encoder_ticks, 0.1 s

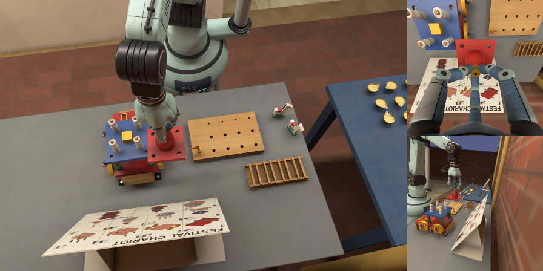R joints 17 5 100 3 67 -76, 410 -116 312, 0 1 -100, 52 86 1, 11, tips 0 -13 146, 12 8 146, -11 7 146. Torso joints 261. Base. Camera 777 -63 968, -45 6 -89, 15 99 -1
2237,2101,3181,2084,2816,1178,11,0,-13,146,12,8,146,-11,7,146,261,0,0,2048

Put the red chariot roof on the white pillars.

2324,2076,3172,2090,2856,1087,0,0,1,138,-7,-5,134,6,-3,136,261,0,0,2048
